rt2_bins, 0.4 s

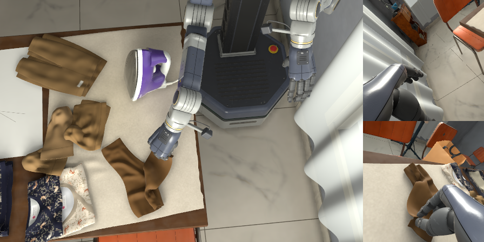R 582 -394 47, 4 -1 -100, 69 -72 4, 0, tips 16 39 125, 19 53 126, 6 45 63, -10 41 57, -22 41 51. L 428 -4 199, 0 0 -100, -100 0 0, 96, tips 15 12 123, 21 -106 124, 4 -106 125, -13 -107 122, -28 -104 102. Camera 946 -378 1320, -35 3 -94, 9 100 0

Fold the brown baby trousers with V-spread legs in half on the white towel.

0 131 85 163 134 120 76 255 128 128 128 128 128 128 128 128 128 128 129 127 128 128 128 128 128 128 128 128 128 0 128 128 128 128 128 128 128 128 128 128 128 128 128 128 128
